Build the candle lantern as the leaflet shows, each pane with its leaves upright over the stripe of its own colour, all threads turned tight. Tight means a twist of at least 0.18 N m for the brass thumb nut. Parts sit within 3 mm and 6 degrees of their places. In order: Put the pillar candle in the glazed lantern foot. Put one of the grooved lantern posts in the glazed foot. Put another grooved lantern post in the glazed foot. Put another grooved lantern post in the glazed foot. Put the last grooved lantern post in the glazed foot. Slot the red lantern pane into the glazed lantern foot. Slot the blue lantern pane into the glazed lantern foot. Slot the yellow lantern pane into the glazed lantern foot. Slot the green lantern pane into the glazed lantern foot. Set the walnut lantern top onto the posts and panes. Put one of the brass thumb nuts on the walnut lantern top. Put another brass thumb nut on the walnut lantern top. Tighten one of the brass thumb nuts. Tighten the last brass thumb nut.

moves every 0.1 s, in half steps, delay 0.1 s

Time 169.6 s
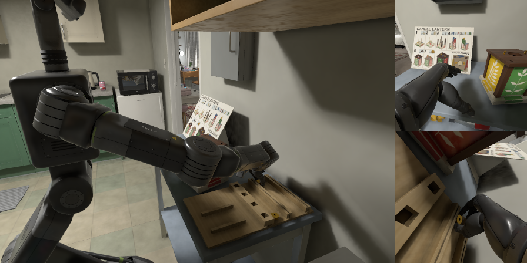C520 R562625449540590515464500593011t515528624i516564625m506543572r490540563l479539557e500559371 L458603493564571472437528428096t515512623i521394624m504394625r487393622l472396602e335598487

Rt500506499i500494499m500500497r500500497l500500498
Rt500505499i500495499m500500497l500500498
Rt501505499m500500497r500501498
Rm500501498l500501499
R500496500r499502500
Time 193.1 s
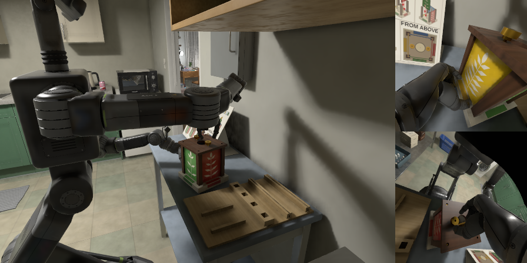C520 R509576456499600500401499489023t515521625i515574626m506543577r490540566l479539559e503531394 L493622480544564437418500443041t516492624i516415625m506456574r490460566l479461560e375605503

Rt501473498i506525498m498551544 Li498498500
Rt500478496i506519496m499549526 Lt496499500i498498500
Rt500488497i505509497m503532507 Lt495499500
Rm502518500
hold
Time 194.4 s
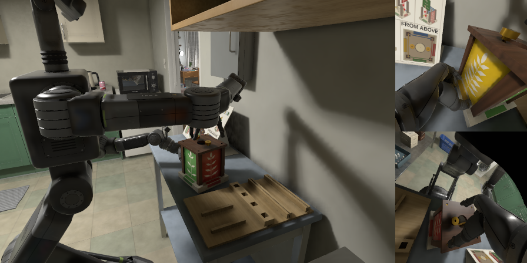C520 R509576456499600500401499489096t515488623i523601626m506606625r490540566l479539559e503531394 L493621480544564437418501443041t515492624i515415626m506456574r490460566l479461560e375605503

Lt499495500i500505500
Li500503500m500500497r500500497l500500497
Lt498498500m500500497r500499498l500499498
R499502498t500510502i500498500m501495500 Lt498500500i499500500m500500498l500499499
R499510498t500516502i500492500m501489500 Li499499500m500500501r500499500l500500501
R501516497501500497500t500516501i501492499m500488500 Lt498501500r500500501
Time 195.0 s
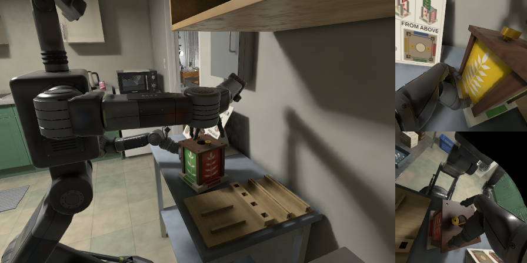C520 R509577456499600500401499489096t515490623i523600626m506605625r490540566l479539559e503531394 L493622480544564437418501443037t517489624i516418626m506456569r490459562l479460556e375605503

R501520497t500511500m500488500e502504499 Li499498500
R501520497t500510500i500494499m500488500e501502497 Lm500500501r500500502l501500501
R499518498t500512500i500489500m500488500 Lm500500501
R500512500t500513500i500488500m500488500 Ll500500501
Rt500510500i500488500m500488500 Lt498502500m500500501l500500501
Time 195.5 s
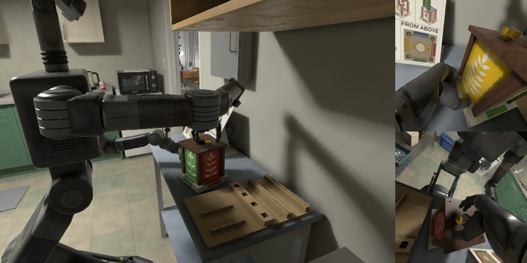C520 R510582456501600500401501489059t515512625i524587625m506585625r490540566l479539559e503533393 L493622480544564437418501443037t517489624i516418626m506456572r490459564l479460557e375605503

Rt500507500i500488500m500489500
R499500498t500502500i500497500m500498500 Lm500500501
Rt500499500i500499500m500499500 Lr500501501
Rt500504500i500496500m500495500
Ri500491500m500492500
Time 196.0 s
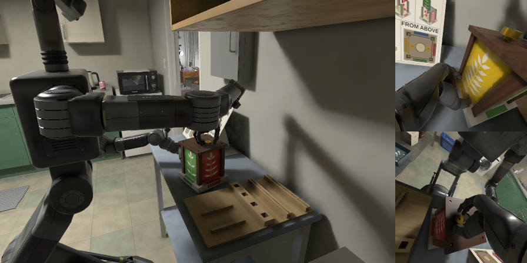C520 R510582456501600500401501489038t515521625i524574625m506574625r490540566l479539559e503533393 L493622480544564437418501443037t517489624i516418626m506456573r490459564l479461558e375605503

Rt500506500i500495500m500495500
Rt500506500i500494500m500495500
Rt500502500i500499500m500499500
Rt501508498i499495499m500496499r500501499l500500499
Rt501514496i499493498m500494498r500500497l500500497
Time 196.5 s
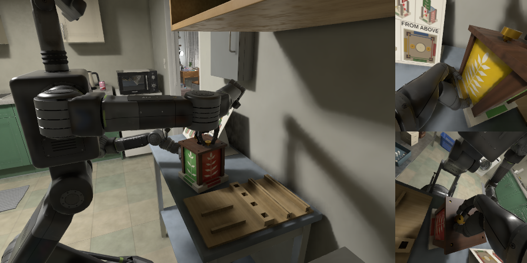C520 R510582456501600500401501489023t515527625i524565626m506565625r490540566l479539559e503533393 L493622480544564437418501443037t517489624i516418626m506456573r490460565l479461558e375605503

Rt501515495m500494497r500500497l501500497
Rt500510497m500495498r500500497
R499498498500518500500t500509498r500500497l501501498
R499498498500560500500l500500498
R499498498500596500500i499496499m499496499r500500497l500500498e515508407
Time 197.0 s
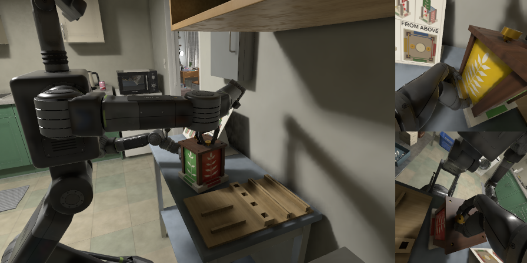C520 R510583456501600500400501493019t515530624i524563625m507563625r490540562l479540556e503534392 L494622480544564437418501443037t517489624i516418626m506456573r490460565l479461558e375605503

R499498498500614500500t501509498l500500498
R499498498503618501500t501508498i500497499r500501497l500501498
R500498500503620501500t502507498m500497499l500501498e497490385
R500496500503612501500
R500496500502600499500t502506498i499498499r499502499l500501499e492458429
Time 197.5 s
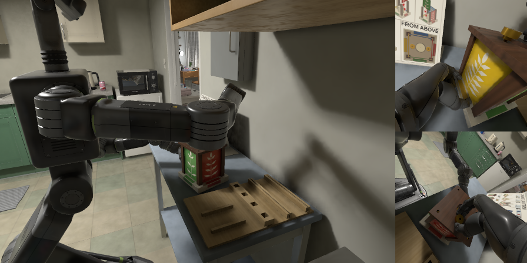C520 R510583456501600499429501570019t514529624i524563625m506564625r490540558l479540553e505534367 L494622480544564437418501443037t517489624i516418626m506456573r490460565l479461558e374605503

R500498500502590499500i499498500
R500496500502584499500
R498496501501580502500t502509498i499496499m500496499e496458484
R498498501501576502500e497456499 Le499498503
R500498500500578500500r500501499
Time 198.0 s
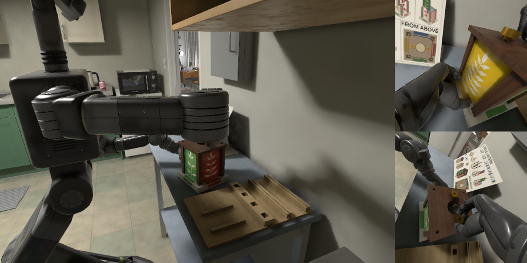C520 R510583456500600499511501599019t515529624i524563625m506564625r490542557l478541552e504524355 L493622480544564437418501443037t517489624i516417626m506456573r490460565l479461558e375605503

R500498500500584500500
R500498500500588500500t501507498m500495498l500500499
R500498500500598500500e508494564
R500498500500610500500t501506499
R500498500498618501500
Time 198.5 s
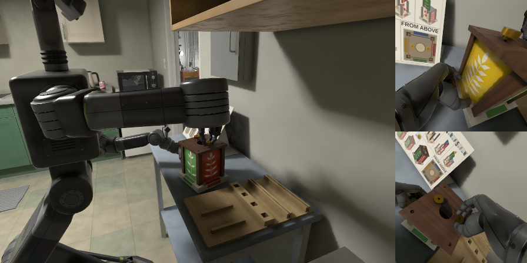C520 R510583456499600500575501566019t515530624i523563625m506564625r490543556l478542551e505520362 L494622480544564437418501443038t517489624i516417626m506456573r490460565l479461558e375605504

R500498500497618499500i500497500m500496499e500500610
R500498500497596499500t501503500i500499500m500499500
R500498500497562499500t500500499i500501500m500501500
R499500498498502501500t500499500i500502500m500501500
R499500498498446501500t501499500i500503500m500502500
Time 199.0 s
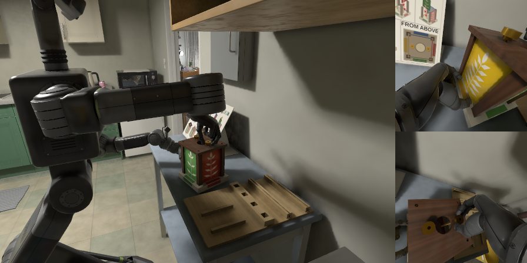C520 R510582456500600501599500486020t515529624i524563625m507565626r490543556l478542551e505521384 L494622480544564437418501443038t517489624i516417626m506456573r490460565l479461558e375604504

R500500496498406501500t500498500i500503500m500502500e504490417
R500498496500390500500t500496500i500504500m500504500
R500498496500384500500e495498400
R499498498500384500500i500503500m500503500r500499502l500499501e490494412 Le499498498
R500500500501396502500r500500504l501498505e490488437 Le498500497
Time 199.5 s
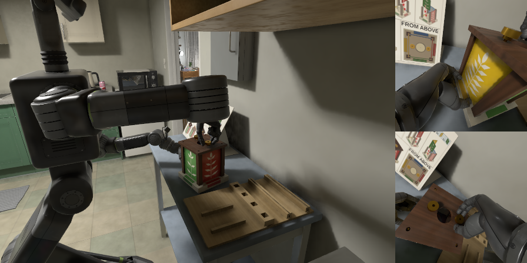C520 R509583456499600499588501548028t515525624i524568625m507568626r490543556l478542551e505520365 L493622480544564437418501443037t517489624i516417626m506456573r490460565l479461558e375605504

R502500499501410502500r500499505l501499504
R502498499503420501500r500497505l501498504
R503498501503424501500t500499500r500497504l500499504
R503498501503426501500r500498503
R501498502501426502500r500500502l500501503e505548509
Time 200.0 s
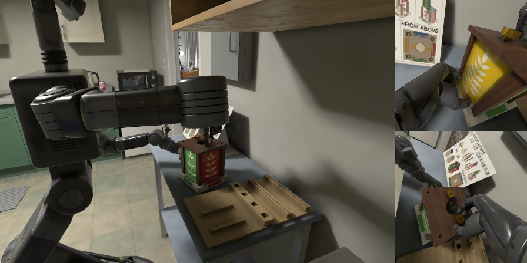C520 R509583456500600499523501597031t515524624i524570625m507570626r490541562l479539556e504520356 L493622480544564437418501443037t517489624i516417626m506456573r490460565l479461558e375605504

R501498502500420500500r500500502l501500502e507578526
R500500500500406500500l501500501
R499502498500396500500r500500501
R500498500500388500500
R499500503500382500500t500504500i500496500m500495499
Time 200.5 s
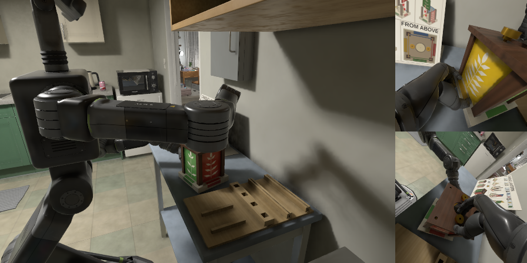C520 R510582456500600499444501583032t515523624i524570625m507571626r490540565l479539559e505534364 L493622480544564437418501443038t517489624i516417626m506456573r490460565l479461558e375605504

R499500503500380500500t500505500i500495500m500494499
R498498501500388500500e489488612
R499498498499412498500t500504500i500497500m500497500
R501498497498440497500m500499500
R501498497498470497500t501510498i499496499m499497499r500501498l500501498
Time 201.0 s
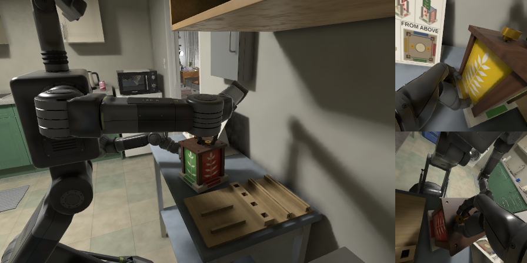C520 R509582456499600501400499503023t515527624i524565625m507565625r490540565l479539559e504535390 L494622480544564437418501443038t517490624i516418626m506456573r490460565l479461558e375605504

Rt501516495i499494498m499494498r500500497l501500497
R500498500499498498500t500510497i500497499m500497499r500500497l501500497
Ri500496499m500496499r500500497l501500497
Rr500500497
Rr500500497l500500498
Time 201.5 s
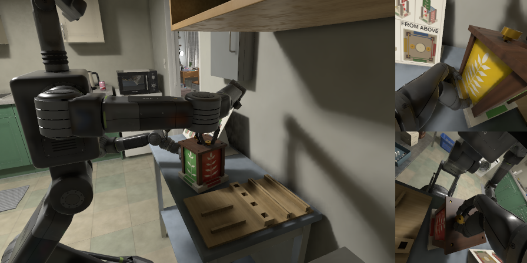C520 R510583456499600501401499489019t516529624i524563625m506563625r490540562l479539556e503534393 L494622480544564437418501443038t517490624i516418626m506456573r490460565l479461558e375605504

R500498500499532498500r500501497l500500498
R500500500499574498500e513504429
R499498498499606498500r500501498l500501498
R499498498500616500500t499507498i499497499m500497499r500501498
R499498498501618502500e502500384
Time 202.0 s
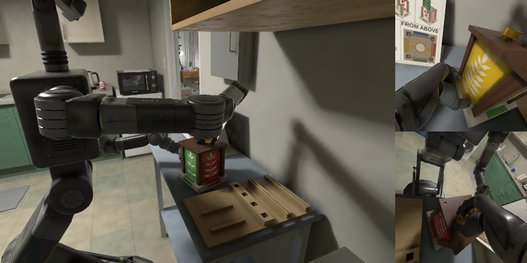C520 R510583456501600500402501522018t516529624i524562625m506563625r490541558l479540553e505535382 L494622480544564437418501443038t517490624i516417626m506456573r490460565l479461558e375605504

R502498499502616499500t500508499r499501499l500501499
R500498500502610499500t501509498r499501499e493470414
R500498500502596499500l500501499
R500498500503588501500t501507498r500501499e493458454
R500498500501582502500r500501500
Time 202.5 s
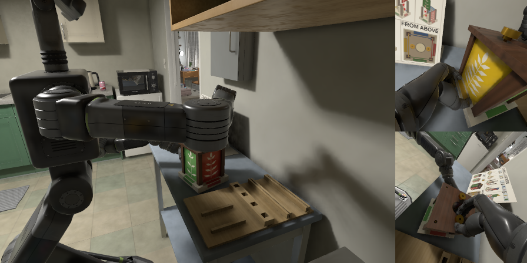C520 R510583456501600499472501596019t515530624i524562625m506564625r490542556l478541551e504531358 L493622480544564437418501443037t517489624i516417626m506456573r490460565l479461558e375605504

R500498500501578502500t502506499i500498500e496456489
R500498500500578500500
R500498500500580500500r500500501l501500501
R500500500500584500500t501505499m500497499
R500498500500590500500t501504499e508494543
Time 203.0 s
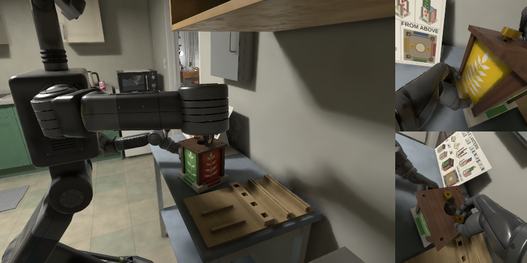C520 R509583456500600499541501591019t515530624i524563625m506564625r490543556l478542551e504522356 L493622480544564437418501443038t517489624i516417626m506456573r490460565l479461558e374604504

R500500500498602501500t501503499i499498499r500499502l500499501
R500500500498614501500m500498499l500499502e509494594
R500498500498620501500t501502499r500499502
R500498500497614499500i500499500
R500500500497586499500t500501500m500499500r500500499l500500499e496508583
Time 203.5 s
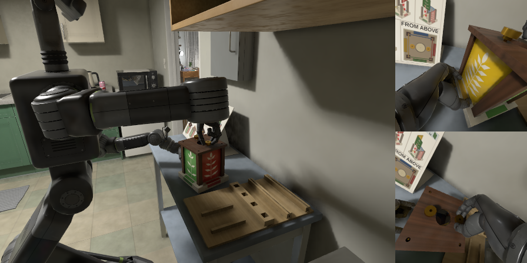C520 R510583456499600501597501524020t515529624i524563625m506564625r490542559l478541554e506522373 L494622480544564437418501443038t517489624i516417626m506456573r490460565l479461558e375605504

R499500498497546499500t500500501i500501500m500501500 Le499500498
R498500497497484499500t500499500i500502500m500501500
R501498497498430501500t500498500i500503500m500502500
R500500496498398501500t500497500i500503500m500502500
R500498496500386500500t500496500i500505500m500504500r500500502l501500501e499500395
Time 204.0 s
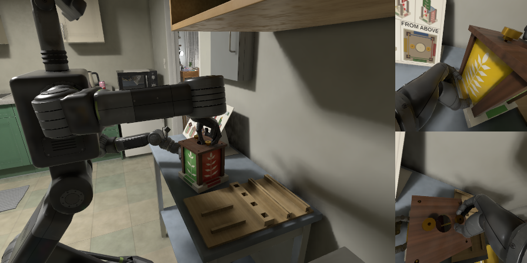C520 R510583456500600500600500499022t515528625i524564625m506566625r490541558l478541553e505522379 L494622480544564437418501443038t517490624i516417626m506456573r490460565l479461558e375605504

R499498498500384500500r500500503l501499504
R500498500501388502500i500503500r500500504e490486421
R500498500503402501500m500501500r500500504l500500503
R502496499503416501500l500500502
R502498499503422501500r500500502l500500502
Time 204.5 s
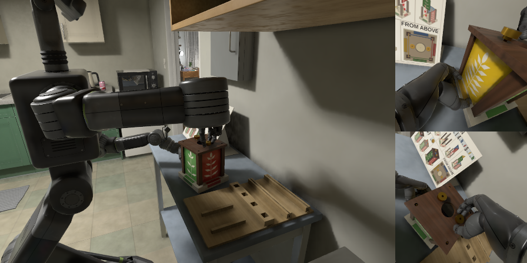C520 R509583456500600498551502586031t515524624i524570625m506570625r490541562l479540557e504520358 L493622480544564437418501443038t517489624i516417626m506456573r490460565l479461558e375605504

R503498501503422501500r500500502
R501498502503424501500l500500501
R501498502500424500500r500499501e505556513
R501498502500414500500r500499501l501500501e506578531
R500500500500402500500
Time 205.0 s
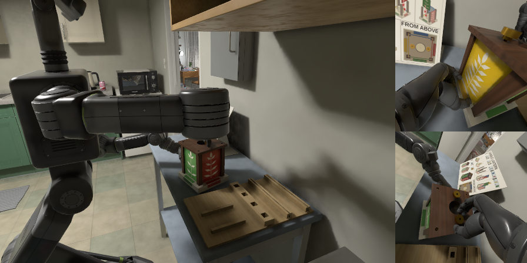C520 R510582456500600499486501599031t515524624i524570625m506570625r490541565l478540559e504527357 L493622480544564437418501443038t517489624i516417626m506456573r490460565l479461558e375605504

R500500500500390500500
R500500500500384500500t500501500
R498500501500382500500t500505500i500496500m500495500
R498498501500380500500e493490619
R500498500499396498500t500505500i500496500m500495500
